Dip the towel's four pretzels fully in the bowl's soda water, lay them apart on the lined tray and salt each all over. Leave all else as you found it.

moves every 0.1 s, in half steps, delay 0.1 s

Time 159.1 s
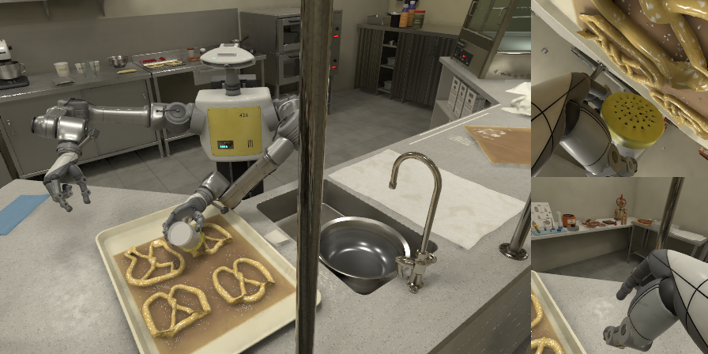C530 R368636455540585466460483410026t514522634i517580636m507547580r489543572e319610572 L440666455516495401593467517064t512488634i525407636m506407635r489411632e526608512

L459432477498504499500t499478497e474460509
L468492528t499478497e473500500
L481542565500504500500t499478497m501507499e473530495
L470500535500504500500t499478497e470504501
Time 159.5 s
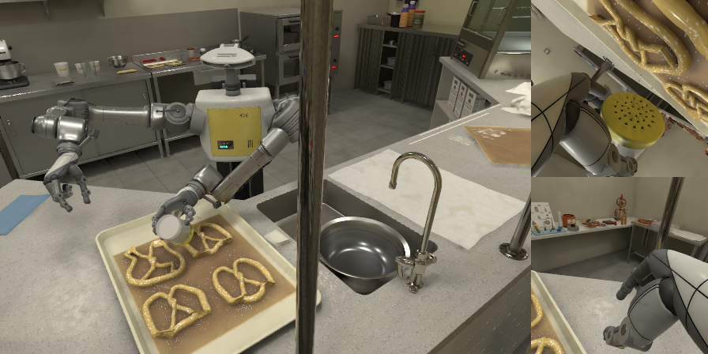C530 R368636455540585466460483410026t514522634i517580636m507547580r489543572e319610572 L433661456514495401593466515064t512488634i525407636m506407635r489411632e521605513

L460454500498504499500t499478497e469476508
L468494531t499478497e469502502
L481542565498504499500t499478497e469532497
L473500537498504499500t499478497e472506502
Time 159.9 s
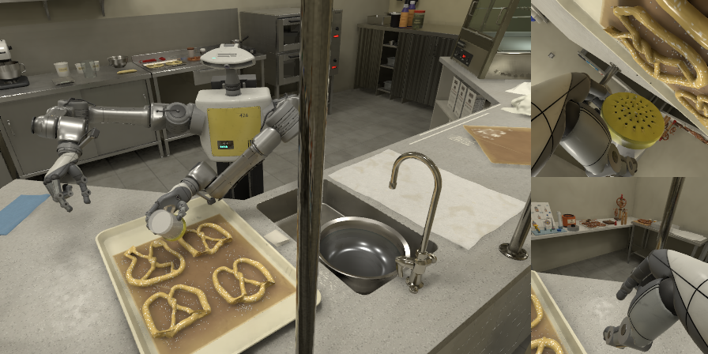C530 R369636455540585466460483410026t514522634i517580636m507547580r489543572e319610572 L427659460512494401593466513064t512488634i525408636m507407635r489411632e516603513

L466452505t499478497e477474509
L481492537498502499500t499478497m499508499e479498503
L495540575498504499500t499478497e476528497
L486502549498504499500t499478497e479502503
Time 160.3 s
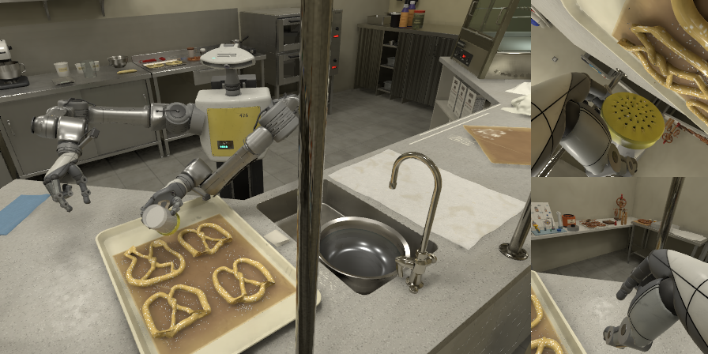C530 R368636455540585466460483410026t514522634i517580636m507547580r489543572e319610572 L421661469509493401593465511064t512487634i525407636m507407635r489411632e510605514

L480454514498502499500t499478497e484470510
L500494543498502499500t499478497e486496504
L524546579498502499500t499478497e488532495
L530526560497500497500t499478497
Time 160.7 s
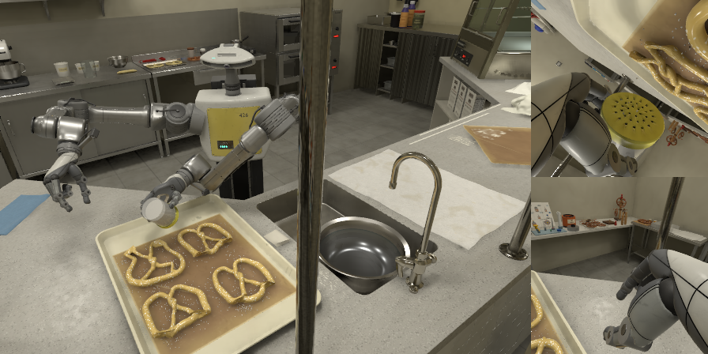C530 R368636455540585466460483410026t514522634i517580636m507547580r489543572e319610572 L419659476507492401593464510064t512488634i525407636m506407635r489411632e508601515

L521478516500498503500t499478497
L516464488513494522500t499478497
L517476475524492542500t499478497e556524488
L522482466532488554500t499478497e566544485
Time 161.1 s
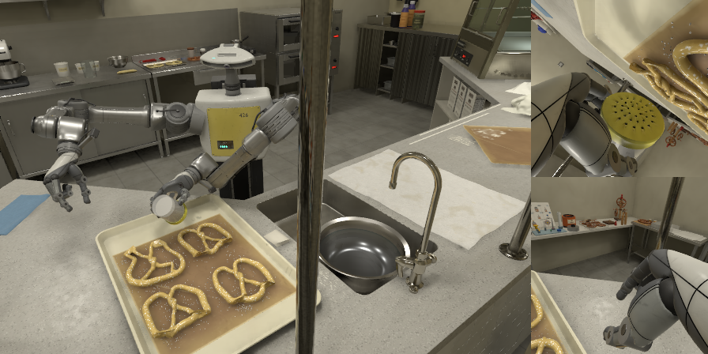C530 R368636455540585466460483410026t514522634i517580636m507547580r489543572e319610572 L424659481510499400596472510064t512488634i525407636m506407635r489411632e515605513

L521484463533488560500t499478497e570552487
L523484464533488563500t499478497e570560489
L522488466533488563500t499478497e568564492
L520490467536488563500t499478497m500507499e561566497
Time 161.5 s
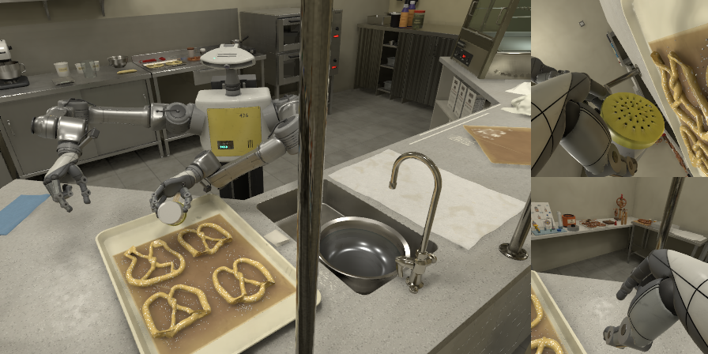C530 R369636455540585466460483410026t514522634i517580636m507547580r489543572e319610572 L427658474513525404599506515064t512488634i525408636m506407635r489412632e526613511

L518494468534488564500t499478497e554574499
L516496469533488563500t499478497e549578505
L511496478534492561500t499478497e542574507
L494494498538500560500t499478497e532570509
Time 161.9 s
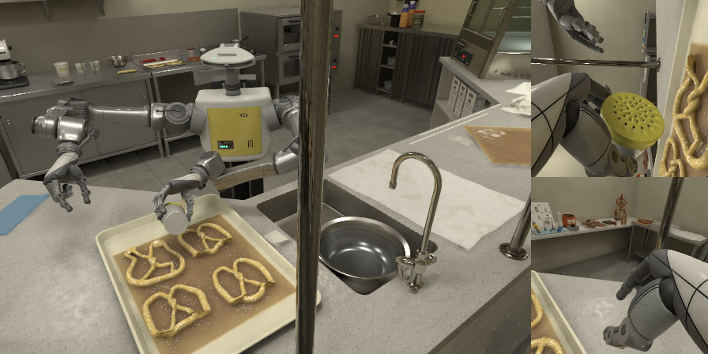C530 R368636455540585466460483410026t514522634i517580636m507547580r489543572e319610572 L431659467501556417582547533064t512488634i525408636m506407635r489412632e540631512

L473496525541510557500t499478497
L457490547545516552500t499478497r500502500
L448492560549520548500t499478497e498552509
L440490567551522545500t499478497e489544506
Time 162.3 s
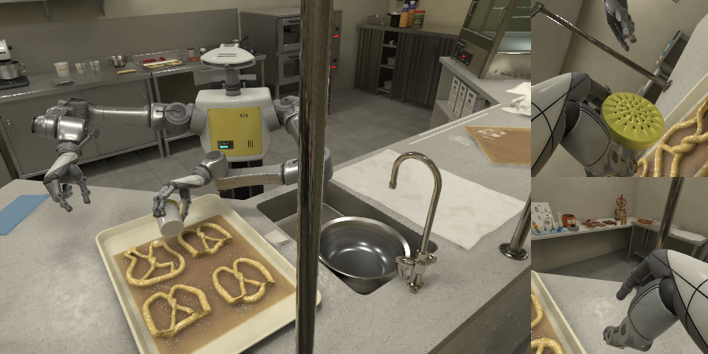C530 R369636455540585466460483410026t514522634i517580636m507547580r489543572e319610572 L425659471475572436565562544064t512488634i525408636m506407635r489412632e543641513

L438490568554522542500t499478497e482540506
L437490573559520538500t499478497
L436488577562520532500t499478497
L434488583564520527500t499478497
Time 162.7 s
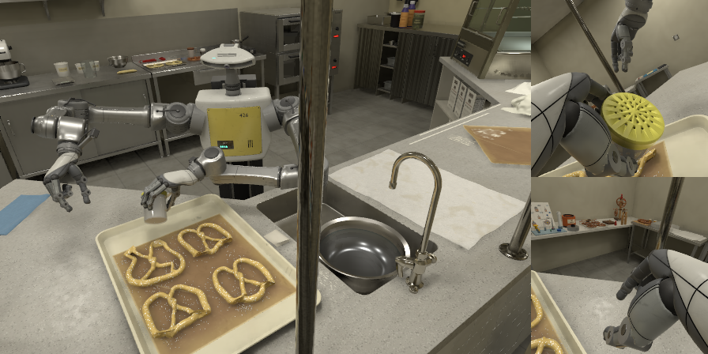C530 R368636455540585466460483410026t514522634i517580636m507547580r489543572e319610572 L408658488442579478554557563064t512488634i525408636m506407635r489412632e537651515

L431490589564520521500t499478497e453512499
L426494595562522514500t498478497e443494496
L423496600559526506500t498478497
L423500600552528498500t498478497
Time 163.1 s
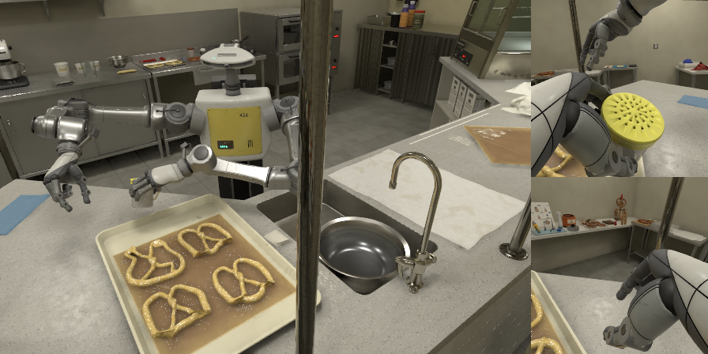C530 R368636455540585466460483410026t514522634i517580636m507547580r489543572e319610572 L392657508433570523559532575064t512488634i525408636m506407635r489412632e526651514

L429502597545528494500t498478496
L433502593539528489500t498478496
L445502579532524488500t498478497
L471500546517512493500t498478497
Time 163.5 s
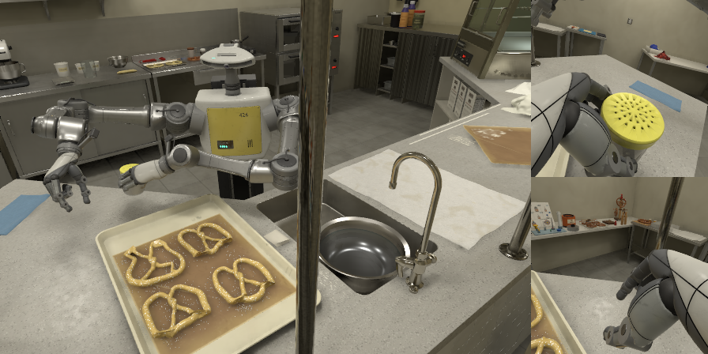C530 R368636455540585466460483410026t514522634i517580636m507547580r489543572e319610572 L379657527442561554572507569064t512488634i525408636m506407635r489412632e515644513

Lt498478497
L506498500498500499500t498478497
Lt498478497
Lt498478497
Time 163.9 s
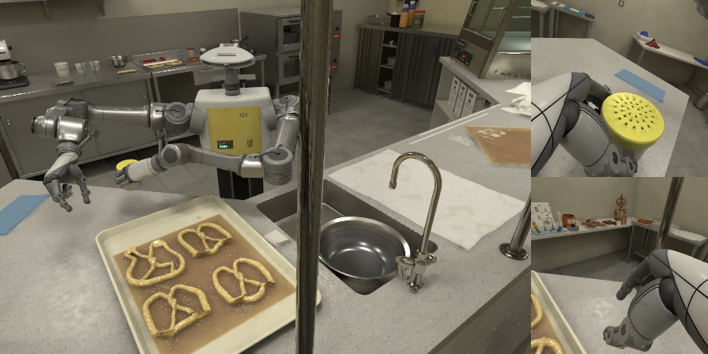C530 R369636455540585466460483410026t514522634i517580636m507547580r489543572e319610572 L376657533448559562576500565064t512488634i525408636m506407635r489412632e510640513

L500506503t498478497
L502528504t498478497e497518503
L503552503t498478497e500534506
L504572501t498478497e502550510
